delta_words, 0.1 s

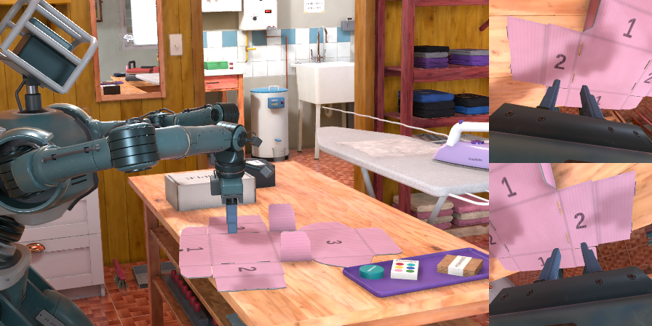R -41 468 1583, -1 99 15, 8 15 -99, 39. L -55 467 1872, 2 99 -15, 6 -15 -99, 40. Base. Camera 577, -1 20 98, 100 3 0

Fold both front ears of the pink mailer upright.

R left 42 down 10 near 18 tipaway 0 L left 44 down 5 away 12 tipaway 1 tipleft 1 B500500500
